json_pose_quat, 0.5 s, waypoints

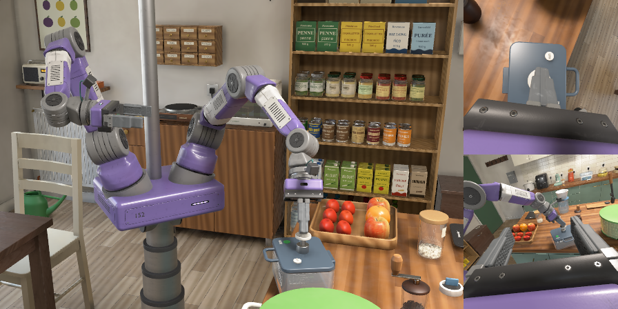R 360 -163 417, 53 85 -7, 85 -53 -5, 94. L 659 139 158, 49 -30 -82, -52 -86 0, 0. Camera 1625 -589 711, -84 46 -29, 48 88 0
{"right": {"position": [0.360, -0.163, 0.417], "rotation": [0.347, -0.648, -0.338, -0.587], "gripper": 0.094}, "left": {"position": [0.659, 0.139, 0.158], "rotation": [0.081, 0.920, -0.255, 0.286], "gripper": 0.000}}

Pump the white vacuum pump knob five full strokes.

{"left": {"position": [0.659, 0.139, 0.142], "rotation": [0.084, 0.918, -0.253, 0.293]}}
